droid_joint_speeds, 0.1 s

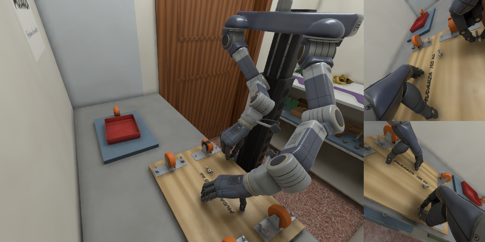R joints -79 54 54 55 -70 -69 52, 468 192 53, 0 0 -100, 98 -18 0, 2, tips 16 33 124, 17 56 126, 6 45 63, -10 43 56, -22 42 51. L joints 36 60 -49 34 78 -74 -80, 618 304 32, 2 -1 -100, -48 88 -2, 96, tips 16 11 122, 21 -106 124, 4 -107 125, -13 -107 122, -28 -104 102. Torso joints 593. Base. Camera 929 487 539, -50 -68 -54, -81 58 3

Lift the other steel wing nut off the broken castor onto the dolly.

[0.05, -0.04, -0.02, -0.12, 0.06, 0.15, -0.08, 1.00, 0.000, 0.000, 0.000, 0.000, 0.000, 0.000, 0.000, 0.000, 0.000, 0.000, 0.000, 0.000, 0.000, 0.000, 0.000, 0.00, 0.00, 0.00, 0.00, 0.00, 0.00, 0.00, 0.00, 0.000, 0.000, 0.000, 0.000, 0.000, 0.000, 0.000, 0.000, 0.000, 0.000, 0.000, 0.000, 0.000, 0.000, 0.000, 0.000, 0.000, 0.000, 0.00]
